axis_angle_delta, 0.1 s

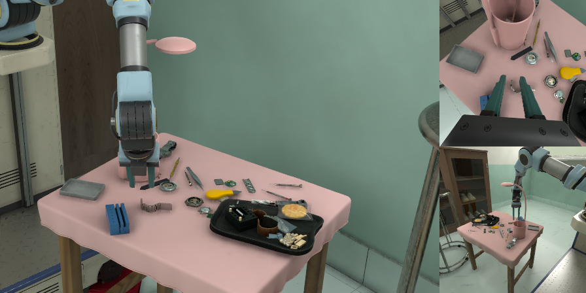R 173 -634 61, 34 38 -86, 75 -66 0, 30. Camera -632 -1683 825, 63 63 -45, 72 -69 4

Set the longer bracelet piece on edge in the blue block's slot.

position: 0.1 0.2 -1.0; rotation: 0.02 0.01 -1.00 1.5; gripper: 1.4
